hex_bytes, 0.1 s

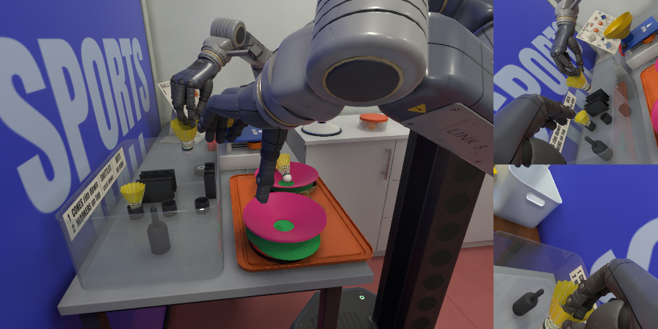R -129 168 638, -20 97 -13, -50 -22 -84, 2, tips 15 38 124, 23 52 126, 6 57 125, -10 41 63, -21 39 57. L -9 153 357, -25 93 29, 39 37 -84, 96, tips 15 12 123, 21 -106 124, 4 -106 125, -13 -107 122, -28 -104 102. Base. Camera 435, -1 40 91, 100 3 0

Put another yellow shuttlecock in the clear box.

7087EF8BD7BC8298E8FFF800800800800800800800800800800800800800800800800800800800800800000800800800800800800800800800800800800800800800800800800
